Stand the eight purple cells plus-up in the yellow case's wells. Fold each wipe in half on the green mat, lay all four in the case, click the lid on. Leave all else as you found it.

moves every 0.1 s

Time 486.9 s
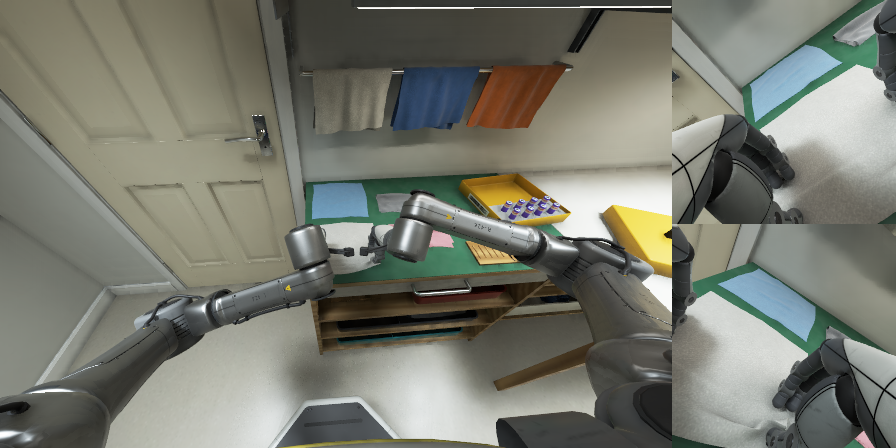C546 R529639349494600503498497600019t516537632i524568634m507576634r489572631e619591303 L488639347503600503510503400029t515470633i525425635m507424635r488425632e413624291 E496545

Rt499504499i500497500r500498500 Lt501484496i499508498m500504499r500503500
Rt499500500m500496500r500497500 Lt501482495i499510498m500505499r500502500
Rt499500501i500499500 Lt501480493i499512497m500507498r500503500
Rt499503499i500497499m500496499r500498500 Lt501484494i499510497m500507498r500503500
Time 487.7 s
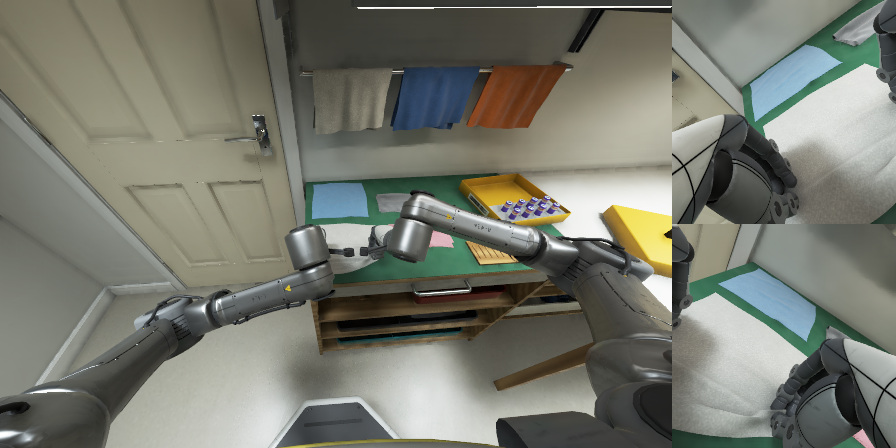C546 R529639349494600503498497600000t519549629i524562633m506565633r489566631e619591303 L488639347503600503509503400011t517460633i524433635m506432635r489432632e413624291 E496545

Rt501517492r500497500 L500500499t501488496i499507498m500504499r500504500
Rt501517492i498486495m500497500r500497500 Lt503474490i499514495m500507497
Rt501517492i498485495m500498500r500497500 Lt503473488i499515494m500508497
Rt501517492m500497500 Lt501481491r500501500
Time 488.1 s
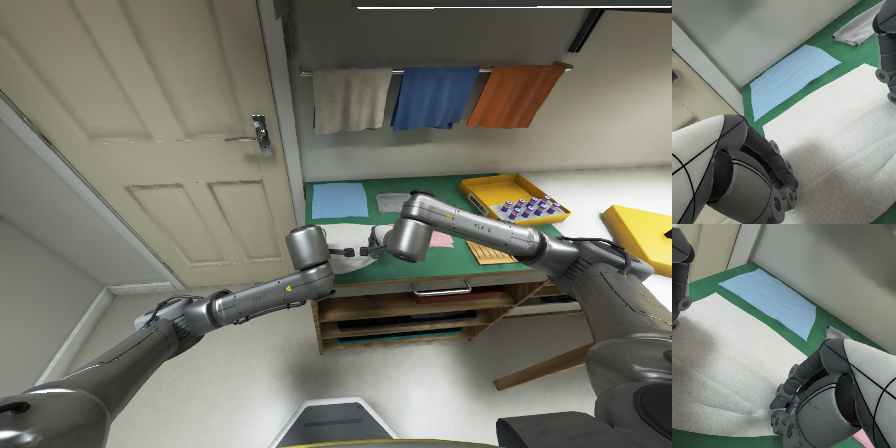C546 R529639349494600503498497600000t519550630i525562634m506561632r489562631e619591303 L489639347503600503509503400000t519447629i525439633m507439632r489436632e413624291 E496545

Rt501519491i498483494m500496499r500498500 L499499499t501484492i498512495m500503499r500502500
Rt501519491i497483493r500498500 Lt497514506i500496502m500495504
Rt501518492r500498500 Li500500502m500498504
Rt501515493i496484494m500499500r500498500 Li500501501m500500502
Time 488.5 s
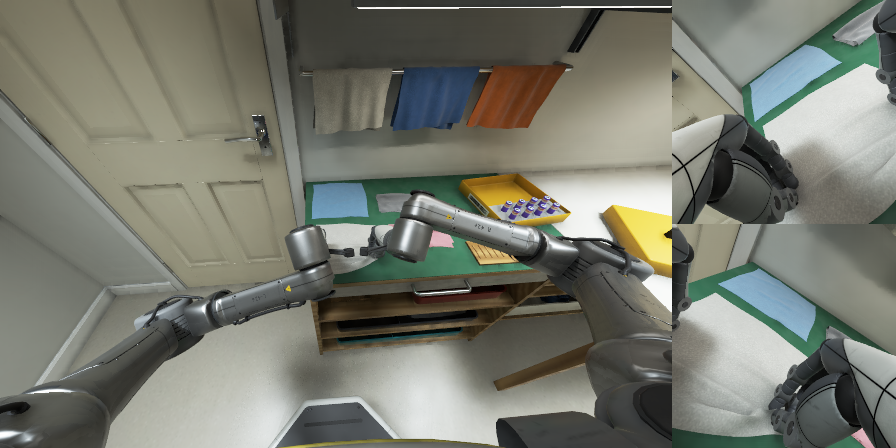C546 R529639349494600503498497600000t519551630i526562635m506558632r489560631e619591303 L488639347503600503509503400001t518455633i525437635m506438634r489438632e413624291 E496545

Rt500512495i497485495r500498500 Lt500493498i499504499m500501500r500503500
Rt501514493i497484494 Lt502481493i498509496m500504498r500504500
Rt502520490i496481492m500497499r500499500 Lt503471487i497514494m499507497
Rt502521489i496480492r500499500 Lt503474487i498514494m499507497
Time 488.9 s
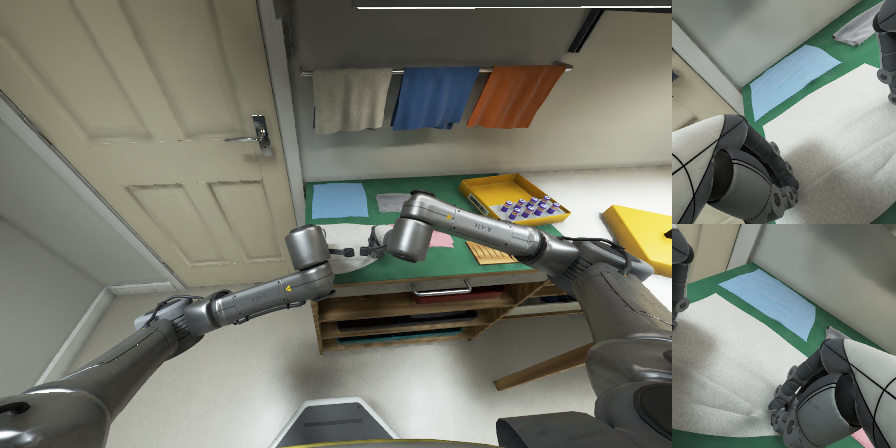C546 R529639349494600503498497600000t519551630i525562635m506558632r489558631e619591303 L488639347503600503509503400000t519449632i524440634m506442633r489442632e413624291 E496545

Rt502521489m500497499 Lt502476487
Rt502521489 Lt502477487i498516493m500504498r500501500
Rt502522489m500497499r500499500 Lt502477488i497517493
Rt502522488i496479491 Lt498509504i499500501m501496503r500502500
Rt502522488 Lt499506504i499503501m501499503r500505500
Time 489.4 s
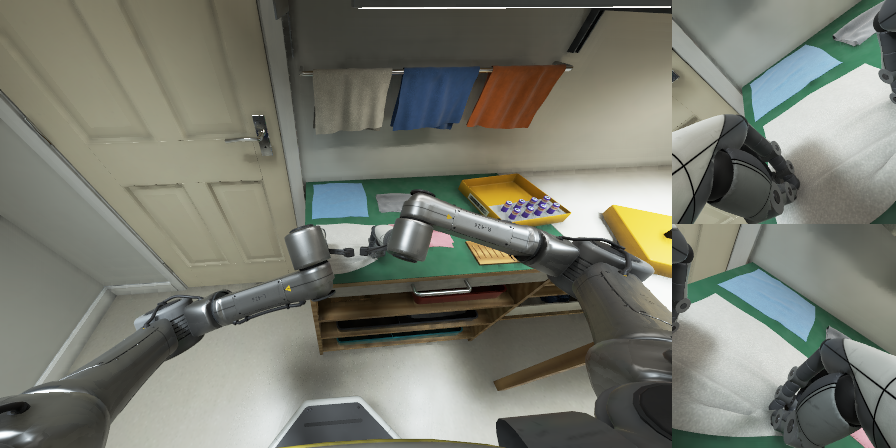C546 R529639349494600503498497600000t519551631i524562636m506556632r489557631e619591303 L488639347503600503509503400000t519448632i526439635m506444633r489443632e413624291 E496545

Rt502522489r500499500 Lt499503502i499504500m501500502r500506500
R500501499t502522489 Lt500499501i500506500m500504501
Rt502522488 Li500507499m500505500
Rt502522488 Li499508499m500505500
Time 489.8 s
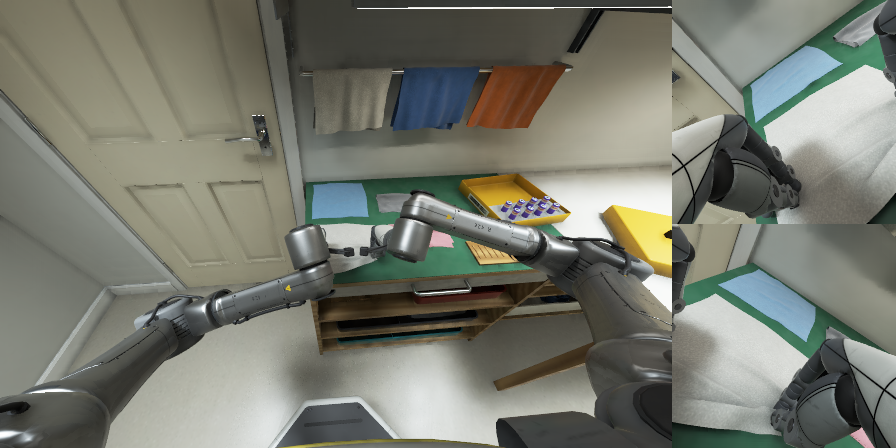C546 R529639349494600503498497600000t519551631i519563636m506555631r489556631e619591303 L489638347503600504510503401000t518452635i526442637m507445636r489449632e413624291 E496545

Rt502522488 Lt501489496i498508497m500504498
Rt502522488 L500501498t503475490i496515494m499507496
Rt502522488 L500498498t505463482i494520490m499510494
Rt502522488 L500495499t504464483i494519491m499509495r500499500
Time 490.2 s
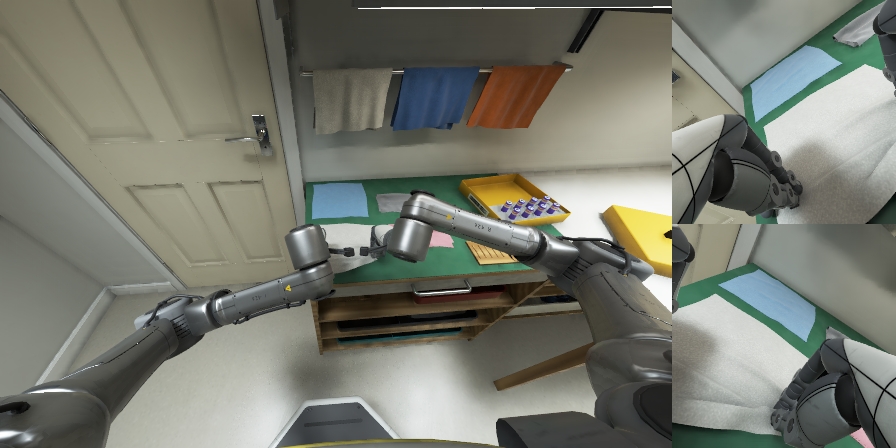C546 R529639349494600503498497600000t519551631i519563636m506555631r489556631e619591303 L489638347503600503509503400000t518451635i527445636m507448635r489449632e413624291 E496545

Rt502522488 L500494500t502480491i496509495m500499498r500492501
Rt502522488 L500496500t500493497i496508497m499502499r500498500
Rt502522488 L501498500t499507500i497501499m500496501r500496500
Rt502522488 L502499500t498511500i498498499m500493501r500495499
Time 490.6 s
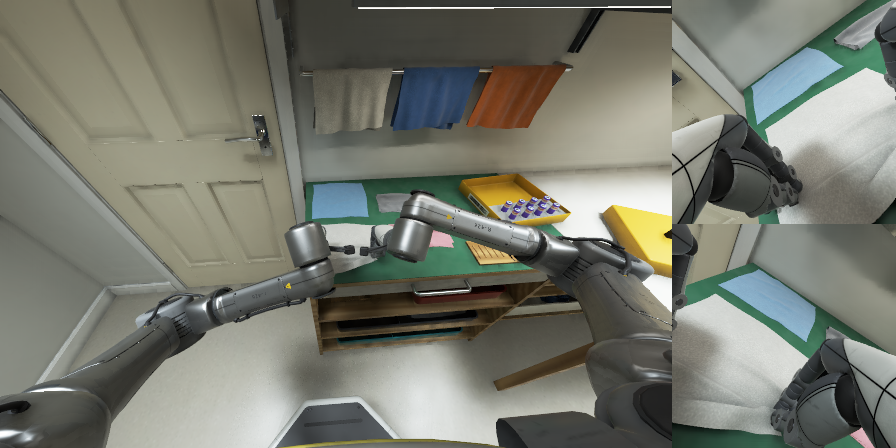C546 R529639349494600503498497600000t519551631i519563636m506555631r489556631e619591303 L489637347503600503510503401000t518451634i527442636m507447635r489445632e414623292 E496545

Rt502522488 Lt498512500i500492500m500492501r500492499e498497503
Rt502522488 L500500500t498513500i501492499m500492500r500492499
Rt502522488 Lt498512500i499490500m500489500r500490500
Rt502522488 Lt498511500i499489500m500487500r500489501
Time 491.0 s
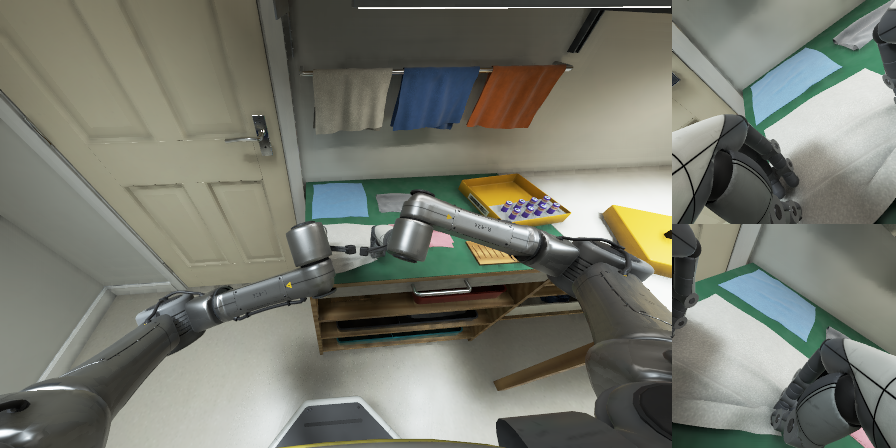C546 R529639349494600503498497600000t519551631i519563636m506555631r489556631e619591303 L489637347503600503509503400015t516466634i526433635m507435635r489434631e414623292 E496545

Rt502522488 Lt498511500i499488500m500487500r500489501
Rt502522488 Lt498511500i500489500m500488500r500488500
Rt502522488 Lt498511500i500489500m500489500r500488500
Rt502522488 Lt498511500i500490500m500489500r500488500
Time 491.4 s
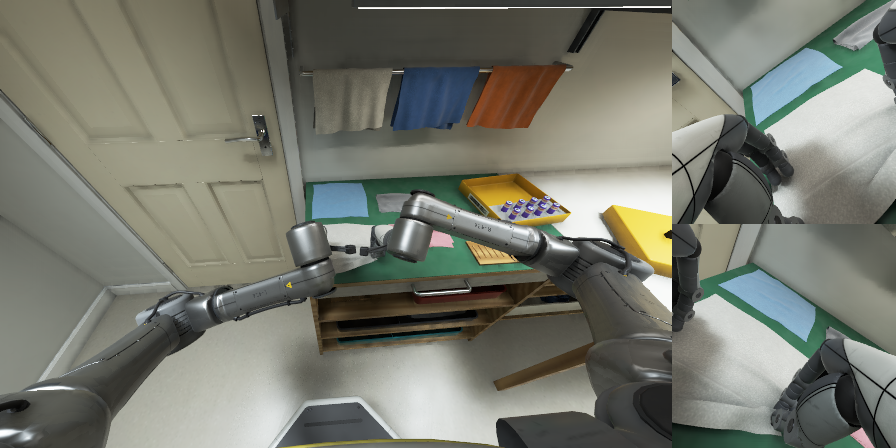C546 R529639349494600503498497600000t519551631i519563636m506555631r489556631e619591303 L489637347503600503509503400045t514480634i525418636m507418635r488419631e414623293 E496545

Rt502522488 Lt498510500i500490500m500489500r500489500
Rt502522488 Lt498510500i500490500m500489500r500489500
Rt502522488 Lm500493500
Rt502522488 Li500496500
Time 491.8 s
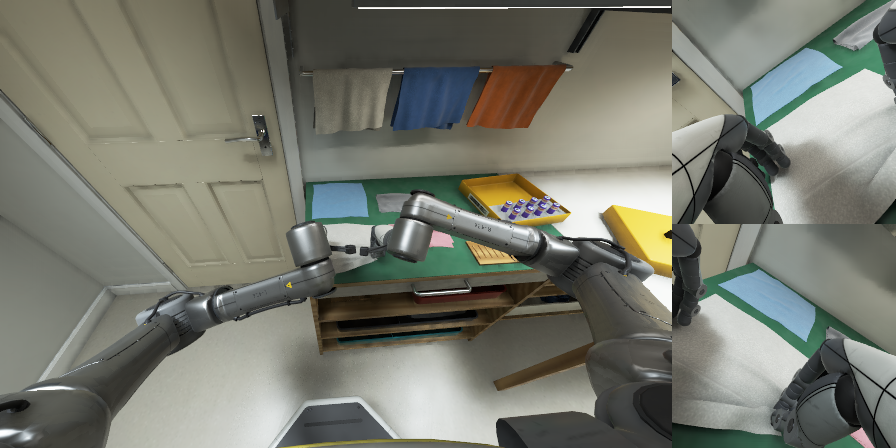C546 R529639349494600503498497600000t519551631i519563636m506555631r489556631e619591303 L489637347503600503509503400070t512492634i525406636m507405635r488405632e414623292 E496545

Rt502522488
Rt502522488
Rt502522488 L500501500
Rt502522488 L500503500
Rt502522488 L500504499
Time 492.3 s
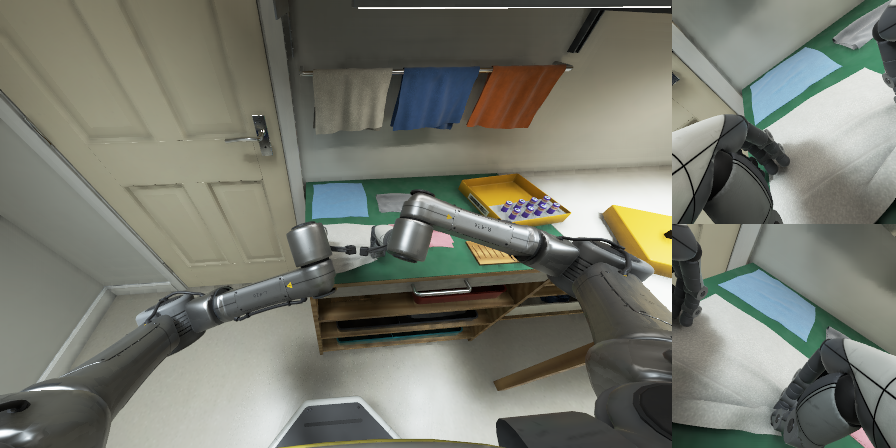C546 R529639349494600503498497600000t519551631i519563636m506555631r489556631e619591303 L489638348503600503509503400072t511493634i525405636m507404635r488404631e414623292 E496545

Rt502522488 L499504499
Rt502522488 L499503499
Rt502522488
Rt502522488 L500503499
Rt502522488
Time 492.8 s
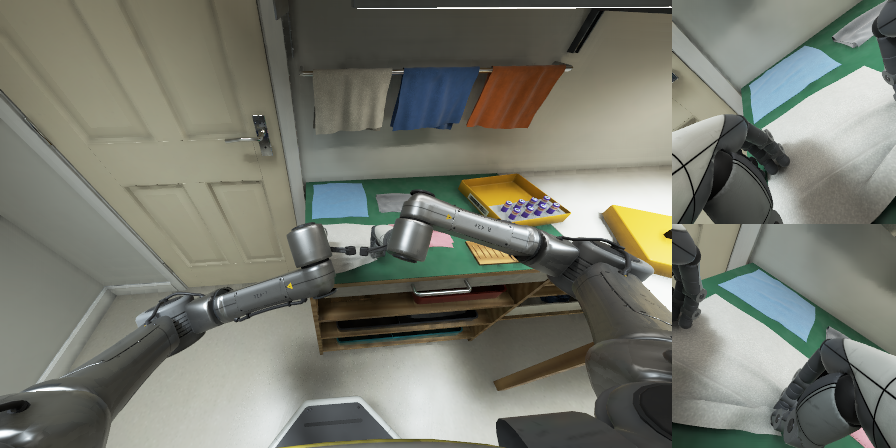C546 R529639349494600503498497600000t519551631i519563636m506555631r489556631e619591303 L489639348503600503510503400073t511493634i525405636m507404635r488404631e414623292 E496545

Rt502522488 Lt500501499
Rt502522488
Rt502522488 Lt500500499
Rt502522488 Lt500497500i500502499m500502500r500502500
Rt502522488 Lt501489501i499504500m500503500r500506500
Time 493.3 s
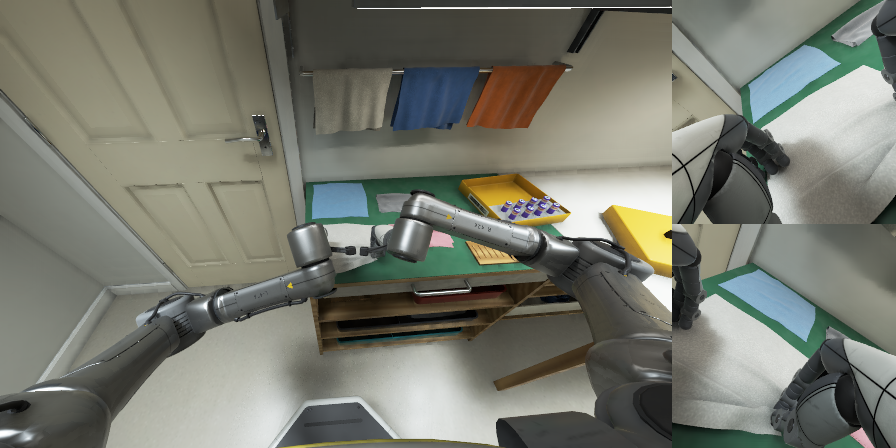C546 R529639349494600503498497600000t519551631i519563636m506555631r489556631e619591303 L489639348503600503509502400073t511494633i525405635m507405635r488404631e414623292 E496545

Rt502522488 Lt501479500i499509500m500506500
Rt502522488 Lt502476499i499510500m500506500r500505500
Rt502522488 L499502500t502469496i499513499m500508499r500503500
Rt502522488 Lt500501500i501499500m500501500r500501500
